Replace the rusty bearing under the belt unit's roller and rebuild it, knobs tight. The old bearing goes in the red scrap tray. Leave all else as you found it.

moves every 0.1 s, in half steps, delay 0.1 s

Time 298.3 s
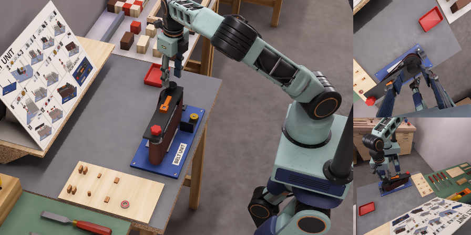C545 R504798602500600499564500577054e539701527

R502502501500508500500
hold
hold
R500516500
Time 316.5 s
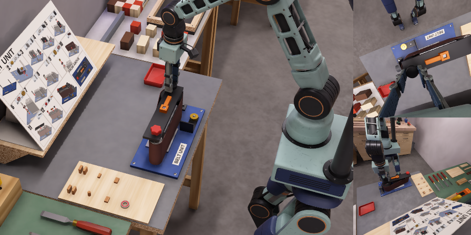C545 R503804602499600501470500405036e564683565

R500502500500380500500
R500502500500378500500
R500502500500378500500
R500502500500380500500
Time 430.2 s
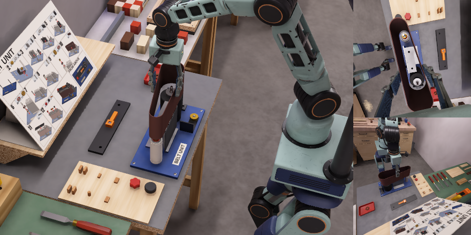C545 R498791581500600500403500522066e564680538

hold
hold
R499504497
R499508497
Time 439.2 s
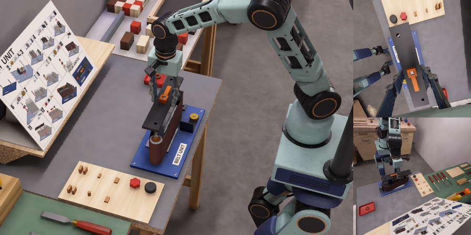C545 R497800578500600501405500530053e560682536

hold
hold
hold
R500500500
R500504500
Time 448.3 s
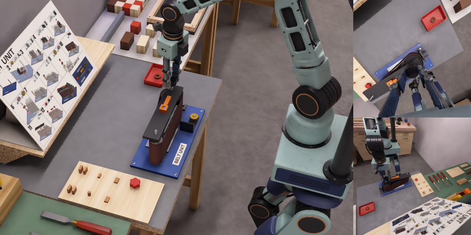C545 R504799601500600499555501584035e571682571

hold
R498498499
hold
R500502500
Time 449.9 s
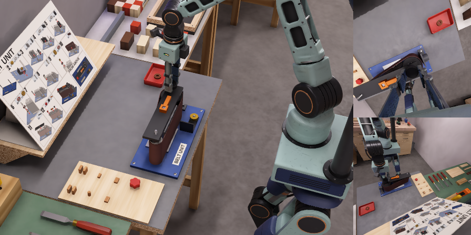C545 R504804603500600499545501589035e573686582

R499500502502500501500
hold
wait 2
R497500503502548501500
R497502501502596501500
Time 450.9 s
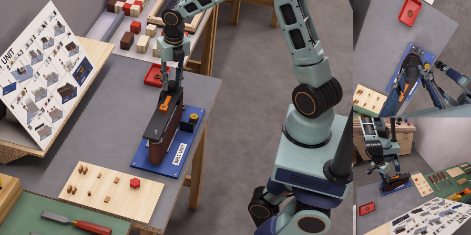C545 R504805602500600499594501533035e571685577

R499502502501616498500
R499502502501616498500
R499502502501616498500
R499502502501616498500
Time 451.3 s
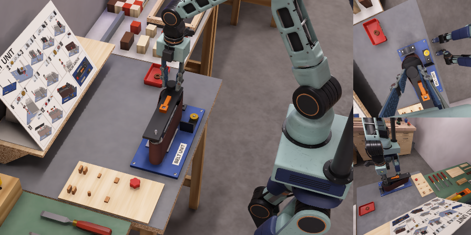C545 R503805602499600500587501450035e568684571

R499502502501616498500
R499502502500618500500
R499502502500618500500
R501502503498614499500
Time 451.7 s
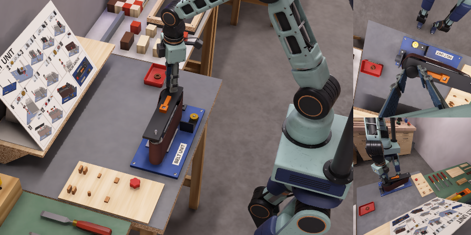C545 R503805602499600501518501402035e565683566

R501502503498616499500
R499504502498616499500
R500504500500618500500
R500504500500616500500
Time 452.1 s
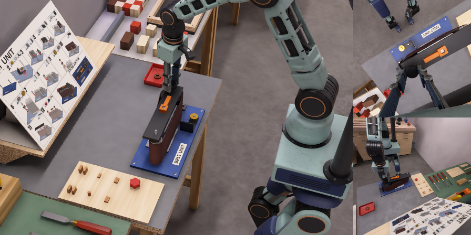C545 R502805603500600501437501422035e562684561

R500502500499614502500
R500502500499614502500
R500502500499616502500
R498502499499616502500
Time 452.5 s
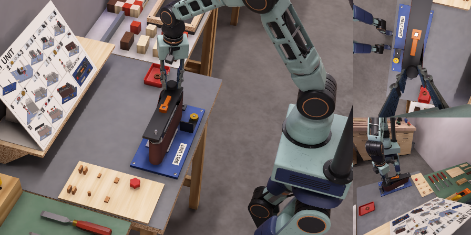C545 R503805603501600501400501497035e558685556

R498502499499616502500
R498502499501614503500
R497502501502616501500
R497502501502616501500
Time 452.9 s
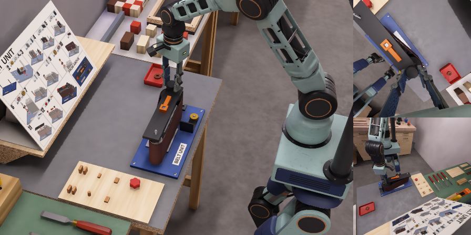C545 R504805603501600500433501574035e555686551

R497502501502614501500
R497502501502614501500
R497502501502614501500
R497502501502608501514e474520464
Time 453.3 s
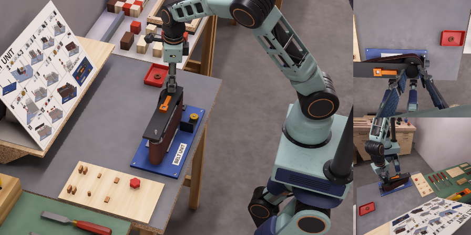C545 R504805603501600499512501599035e551689545

R499502502502566501511
hold
R502500501501504498500
R500500500500492500500
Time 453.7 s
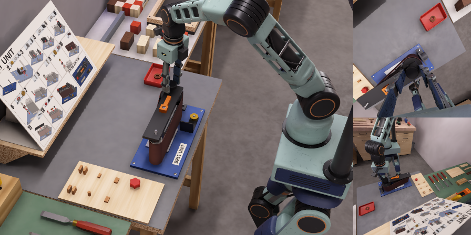C545 R504805603500600500560500580047e547691540

R500502500500452500500
R502500501500408500500
R500500500500388500500
R500498500500386500500
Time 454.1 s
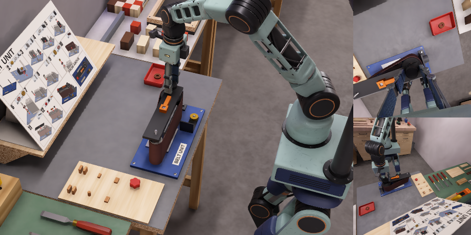C545 R504805603500600500528500596046e549690543

R500498500500386500500
R500498500500386500500
R500500500500386500500
R500500500500386500500
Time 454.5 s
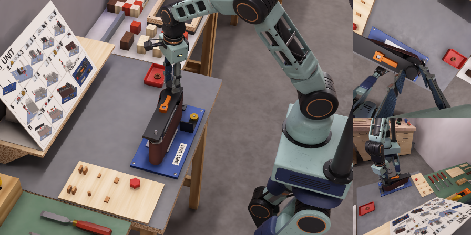C545 R504805604500600500446500584046e554687549

R500500500500386500500
R500500500500386500500
R500500500500386500500
R500500500500386500500
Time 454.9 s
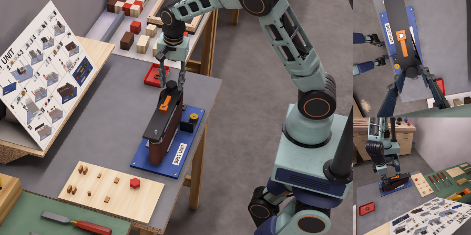C545 R503805604500600501401500514046e558685555

R500500500500386500500
R500500500499386497500
R500500500501386498500
R500500500500384500500
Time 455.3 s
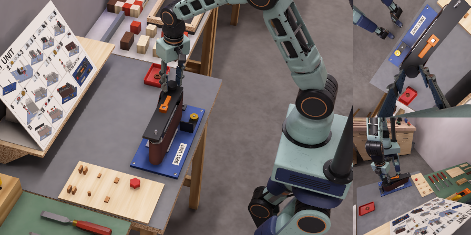C545 R503805603500600501425500434046e561684560

R500500500500386500500
R499500502500386500500
R498500499498386499500
R500500500498384499500
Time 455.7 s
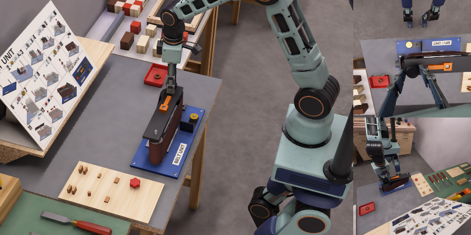C545 R502805602500600501501501400046e564684565

R500500500500386500500
R500500500500386500500
R500500500500384500500
R499500502500384500500
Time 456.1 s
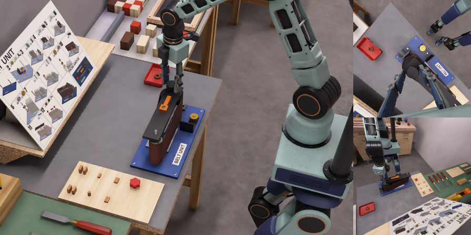C545 R503805602500600500576500435046e567684571

R500500500500386500500
R500500500500386500500
R501500498500386500500
R501500498500386500500
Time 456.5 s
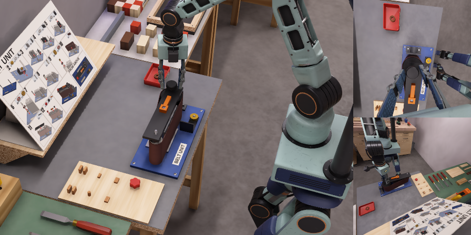C545 R504805602500600500599500516046e570685576

R500500500500386500500
R500500500498394499478
R500500500498432499500
hold
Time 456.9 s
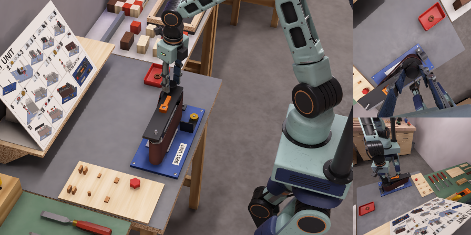C545 R504805603501600500554500584044e573686582

hold
hold
hold
hold
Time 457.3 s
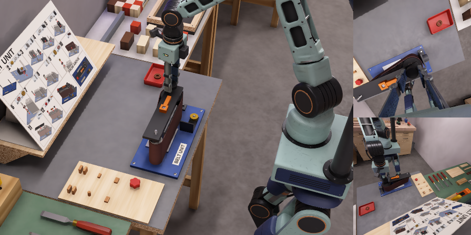C545 R504805603501600500545500589036e573686583

hold
R502500501500548500500
R502500501500596500500
R502500501500614500500
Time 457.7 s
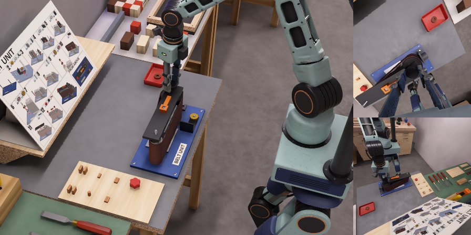C545 R504805603500600499565500576035e573686582

R502500501502614501500
R500500500500614500500
R500500500500616500500
R500500500500614500500
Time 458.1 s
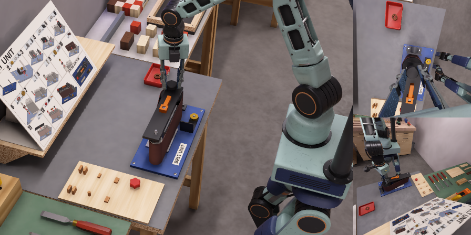C545 R504805602500600499600500500035e570684576

R500500500500614500500
R498500499500614500500
R497500501500614500500
R497500501500614500500
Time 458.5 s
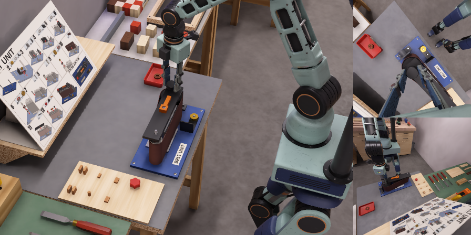C545 R503805602499600500566500425035e567684571

R497500501500616500500
R497500501500616500500
R497500501500614500500
R497500503500616500500
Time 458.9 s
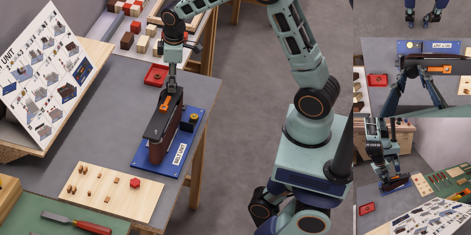C545 R503805602499600500485500401035e564683566

R497500503500614500500
R497500503500614500500
R499500504500614500500
R499500504500614500500
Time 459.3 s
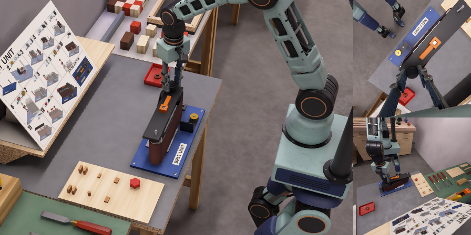C545 R503805603500600500416500446035e561684561

R499500504500616500500
R499500504500616500500
R499500504502616501500
R499500504502614501500
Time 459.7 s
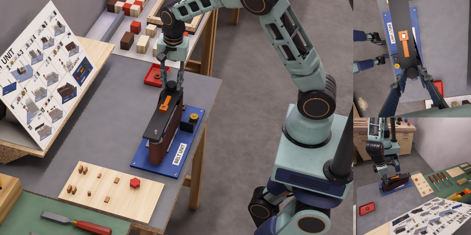C545 R503805603500600500404500529035e558685556

R501500504500616500500
R501500504500616500500
R501500503500616500500
R501500503501616498500
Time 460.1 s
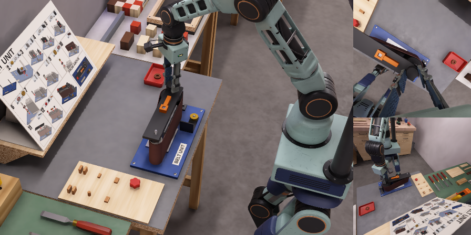C545 R504805603500600500460500591035e554686550

R501500503501616498500
R501500503500616500500
R502500501501606498515
R502500501501566498511
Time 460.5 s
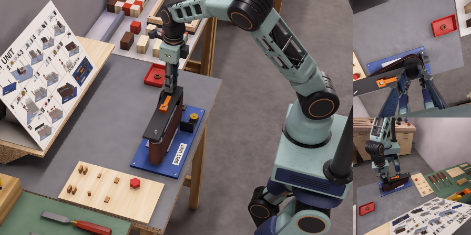C545 R504805603500600500543500590036e550689544

hold
R500500500
R500500500500492500500
R500500500500452500500
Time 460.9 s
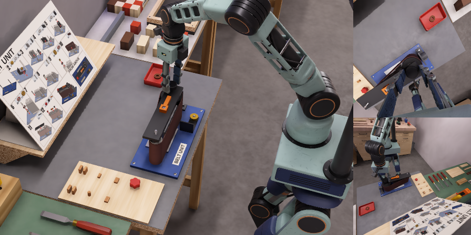C545 R504805603500600500559500580047e548691541

R500500500500408500500
R500500500500388500500
R500500500500386500500
R500500500500386500500
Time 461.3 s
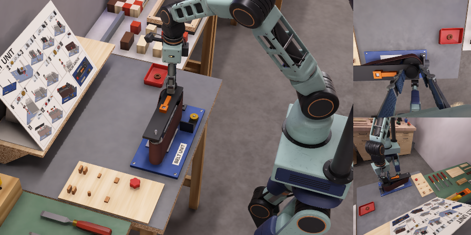C545 R504805603501600500497500600047e551688546

R500500500500386500500
R500500500500384500500
R500500500498386499500
R500500500498386499500
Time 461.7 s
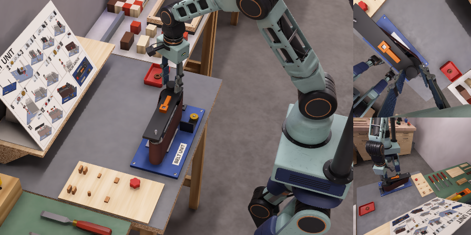C545 R503805604500600501422500563047e555686552

R500500500500384500500
R500500500500386500500
R500500500500386500500
R500500500500384500500
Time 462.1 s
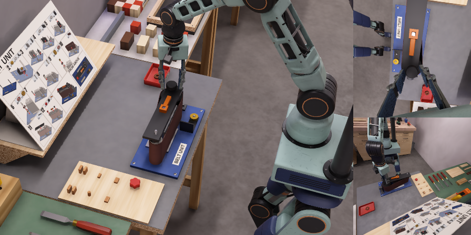C545 R503805604500600501402500482047e559684557

R500500500500384500500
R500500500500386500500
R500500500500386500500
R500500500498386499500
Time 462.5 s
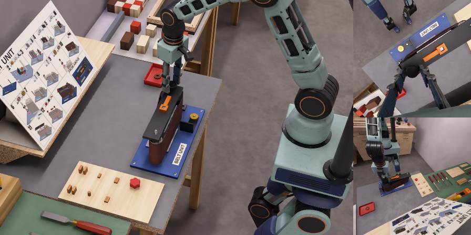C545 R502805603499600501450500413047e562684563

R500500500501386498500
R500500500500386500500
R501500498500386500500
R502500501500386500500
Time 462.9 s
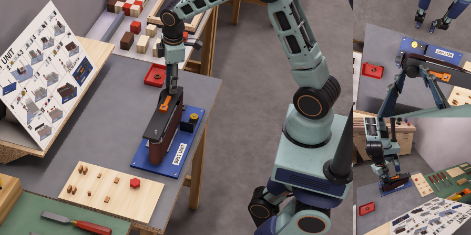C545 R503805602499600500532500405047e565684568

R500500500500386500500
R500500500500386500500
R500500500500384500500
R500500500500386500500
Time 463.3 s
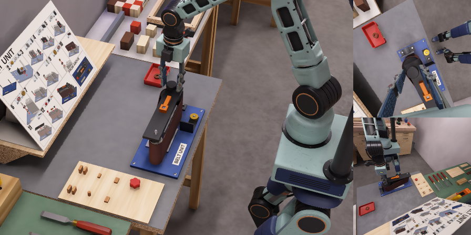C545 R503805602499600500593501464047e568684573

R500500500500388500500
R500500500500386500500
R500500500500384500500
R500500500500386500500
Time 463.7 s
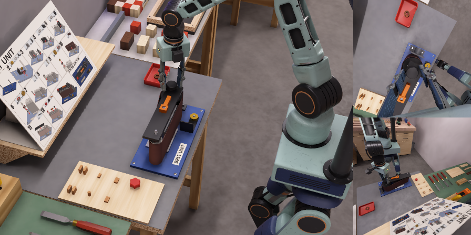C545 R504805602500600500589500547047e572685578

R500502500500394500478
R500500500500434500500
R500500500500476500500
hold
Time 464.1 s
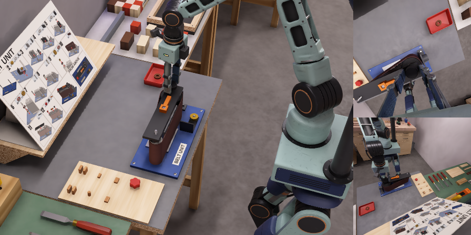C545 R504805603500600500545500589047e574687583

hold
hold
hold
hold
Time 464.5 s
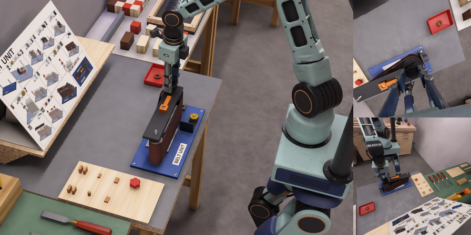C545 R504805603500600500545500589036e574687584

hold
hold
hold
hold
R500500500500548500500
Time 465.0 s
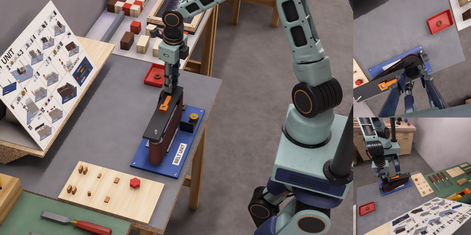C545 R504805603500600500545500589036e574687584

R500500500500596500500
R500500500500614500500
R500500500500614500500
R500500500500616500500
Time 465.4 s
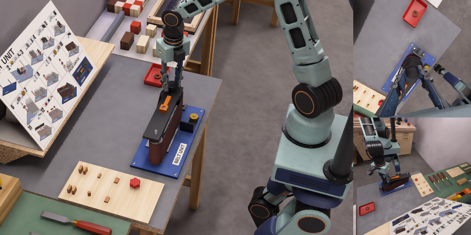C545 R504805602500600500591500542036e572685579

R500500500500616500500
R500500500500614500500
R500500500500614500500
R498500499500616500500
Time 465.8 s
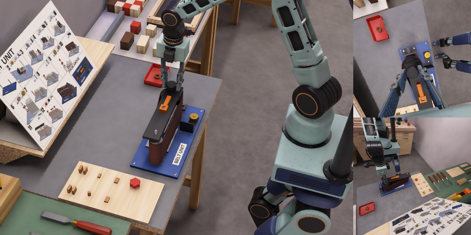C545 R504805602500600500591500459036e569684574

R497500501500614500500
R497500501500614500500
R497500501500616500500
R497500501500616500500
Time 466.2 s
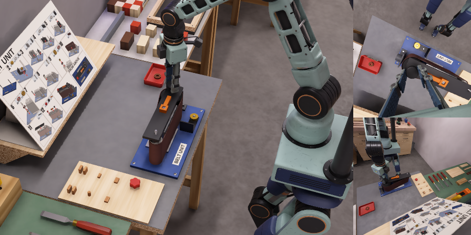C545 R503805602500600500528500404036e566684569

R497500501500614500500
R497500501500614500500
R497500501500614500500
R497500501502614501500
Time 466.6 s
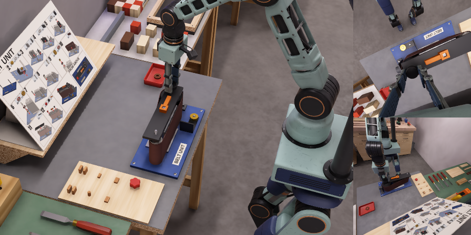C545 R503805603500600500446500416036e563684564

R499500504502616501500
R499500504500616500500
R499500504502614501500
R499500504502616501500
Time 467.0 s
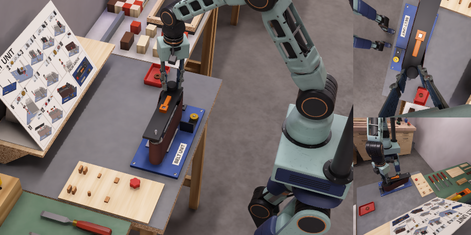C545 R503805603500600500401500487036e560684559

R499500504502616501500
R499500504502616501500
R501500503500614500500
R501500503500614500500
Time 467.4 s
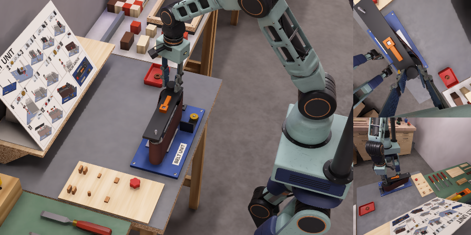C545 R503805603500600500425500566036e556685553

R501502503501616498500e476514465
R501502503501616498500
R501502503501614498500
R501502503501614498500
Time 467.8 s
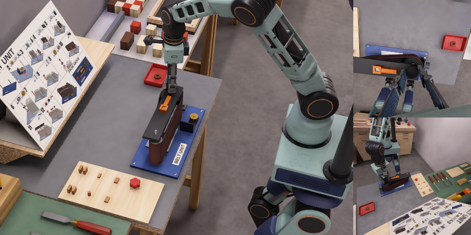C545 R504805603500600500502500600036e552688547

R501502503501606498514
R501500503501566498511
R501500503500524500500
hold
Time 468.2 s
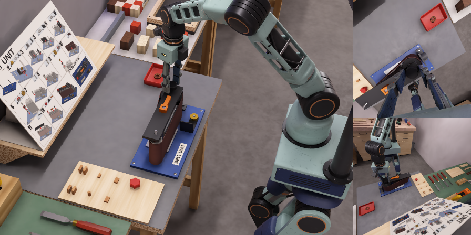C545 R504805603500600500560500580047e548691541

R501502498500492500500
R501502498501452498500
R500500500501408498500
R500498500500388500500
